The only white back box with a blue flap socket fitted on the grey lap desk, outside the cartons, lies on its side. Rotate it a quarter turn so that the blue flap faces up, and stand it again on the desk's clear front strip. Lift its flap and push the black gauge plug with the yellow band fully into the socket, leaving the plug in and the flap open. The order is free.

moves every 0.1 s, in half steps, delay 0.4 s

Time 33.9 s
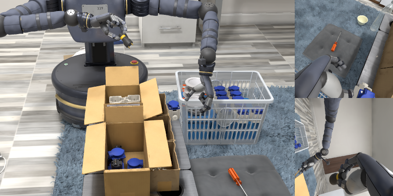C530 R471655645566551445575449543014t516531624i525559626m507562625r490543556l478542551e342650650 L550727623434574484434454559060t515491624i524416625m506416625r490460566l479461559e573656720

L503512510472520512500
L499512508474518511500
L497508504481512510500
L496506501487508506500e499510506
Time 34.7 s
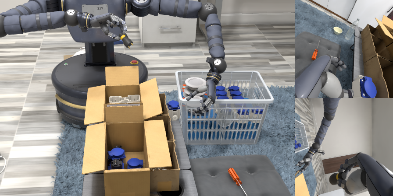C530 R471655645566551445575449543014t516531624i526559626m506561625r490543556l478542551e342650650 L550729627418553479460473588060t515491624i524416625m506416625r490460566l479461559e573659726

L487518504476516511500e484564512
L485520504474518513500e477572507
L483518504474518513500e471574502
L486518502478514511500e474560499
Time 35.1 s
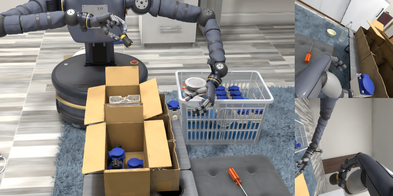C530 R471655645566551445575449543014t516531624i526559626m506561625r490543556l478542551e342650650 L548731628413546481470481593060t515491624i524416625m506416625r490460566l479461559e572669729

L490514501485510508500e480540497
Le492516501
hold
hold
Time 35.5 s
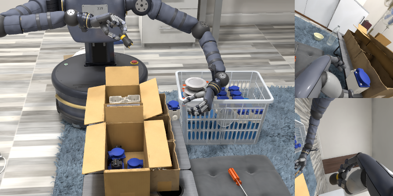C530 R471655645566551445575449543014t516531624i526559626m506561625r490543556l478542551e342650650 L545734629408536484482496598060t515491624i524416625m506416625r490460566l479461559e567683729

hold
L484508498500494500500t500502500i500498500m500498501e500502518
L470514498500490500500e494510529
Ri494482492 L468516500502492500500t500501500i500499500m500499500e492516527
L472514496e491516519
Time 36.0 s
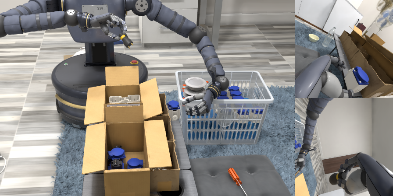C530 R471655645566551445575449543014t516531624i526559626m506561625r490543556l478542551e342650650 L544734630407533486485500599060t515491624i524416625m506416625r490460566l479461559e564689728

L478512495500498500500e492514511
L483508494e493508507
L490506497
hold
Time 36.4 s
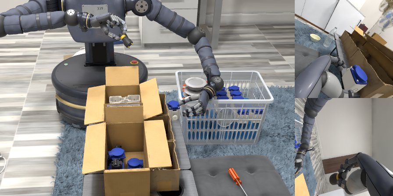C530 R471655645566551445575449543014t516531624i525559626m506561625r490543556l478542551e342650650 L539736629407533481480500598063t515492624i524414625m506414626r490460566l479461559e562692732

hold
hold
Lt500495500i500505500m500505500
hold
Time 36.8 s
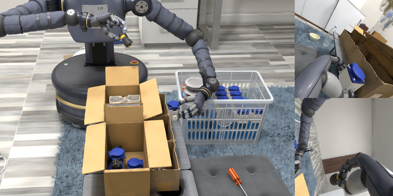C530 R471655645566551445575449543015t517531624i522560626m506561625r490543556l478542551e342650650 L535737629408533480479500598063t515492624i524414625m506414625r490460566l479461559e560695733

Rt502534485 Lt500495500i500501500m500505500
Lt500496500i500498500m500505500
Lt500501500m500505500
Lt499500500i500501500m500501500
Lt501480497i499511499m500508498r500500499l500500499
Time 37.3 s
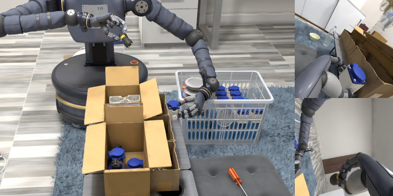C530 R471655645566551445575449543015t517531624i522560626m506561625r490543556l478542551e342650650 L535737629408533480479500598055t515488624i524418625m506419625r490460566l479461559e560695733

Lt503460489i499520497m499516495r500500497l501500498
Lt505449481i498527495m499523492l501500497
Li498528494r500500497
R506504501 L502498498t506450480i498531493m499526491r500500497l501500497
